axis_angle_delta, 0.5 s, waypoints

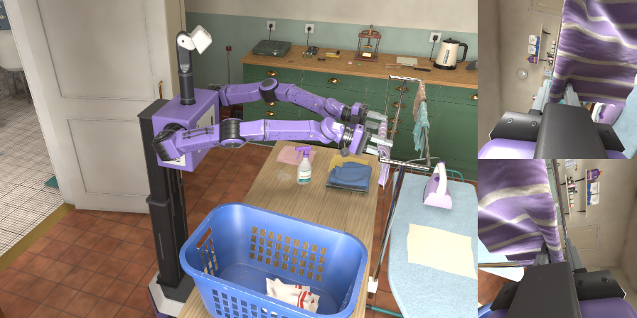R 867 -157 1338, 99 -2 -16, 16 0 99, 32. L 848 41 1339, 98 -22 -3, -3 1 -100, 30. Base. Camera 761 -1435 2032, -27 80 -53, 95 31 -1

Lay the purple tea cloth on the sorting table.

right position: -0.6 -0.1 0.1
left position: 0.2 -0.1 -0.3; rotation: 0.10 -0.92 -0.38 1.0
base: 0.0 0.0 0.0
